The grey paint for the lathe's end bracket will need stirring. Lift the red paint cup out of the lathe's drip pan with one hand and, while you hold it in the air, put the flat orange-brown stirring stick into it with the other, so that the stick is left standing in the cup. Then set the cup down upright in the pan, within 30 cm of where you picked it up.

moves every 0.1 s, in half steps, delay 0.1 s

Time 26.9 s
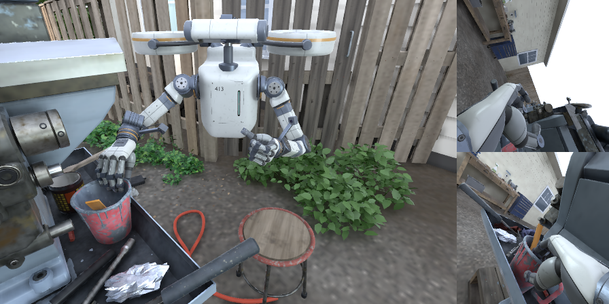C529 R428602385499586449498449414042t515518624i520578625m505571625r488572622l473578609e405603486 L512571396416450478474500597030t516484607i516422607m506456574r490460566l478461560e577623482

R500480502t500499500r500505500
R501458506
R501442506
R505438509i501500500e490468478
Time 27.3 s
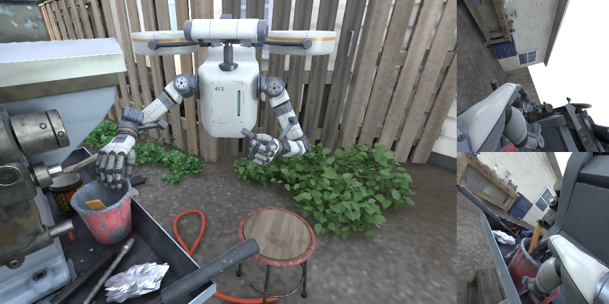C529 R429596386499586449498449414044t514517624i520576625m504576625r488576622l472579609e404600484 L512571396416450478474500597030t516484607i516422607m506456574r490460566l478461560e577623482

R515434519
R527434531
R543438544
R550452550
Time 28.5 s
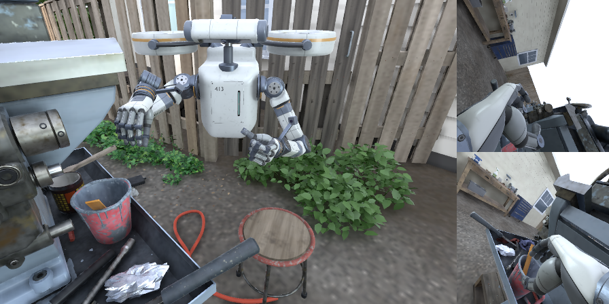C529 R442575399499587450498450413044t514517624i521576625m504576625r488577622l472579609e403592476 L512571396416450478474500597030t516484607i516422607m506456574r490460566l478461560e577623482

hold
hold
hold
hold
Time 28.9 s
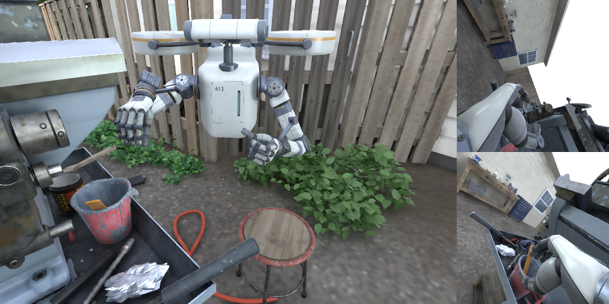C529 R442575399499587450498450413044t514517624i521576625m504576625r488577622l472579609e403592476 L512571396416450478474500597030t516484607i516422607m506456574r490460566l478461560e577623482

hold
hold
hold
hold
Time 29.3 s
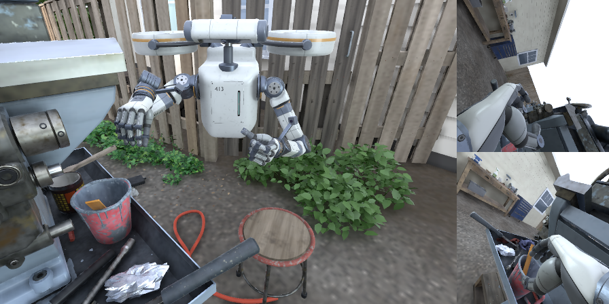C529 R442575399499587450498450413044t514517624i521576625m504576625r488577622l472579609e403592476 L512571396416450478474500597030t516484607i516422607m506456574r490460566l478461560e577623482

hold
hold
hold
hold
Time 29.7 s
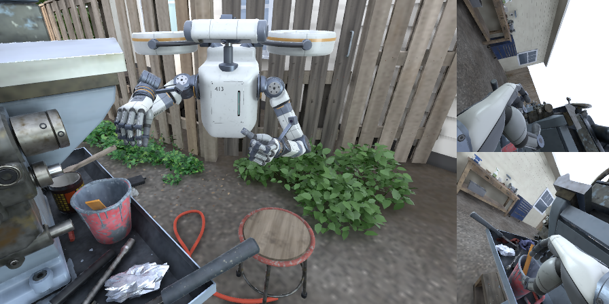C529 R442575399499587450498450413044t514517624i521576625m504576625r488577622l472579609e403592476 L512571396416450478474500597030t516484607i516422607m506456574r490460566l478461560e577623482

done
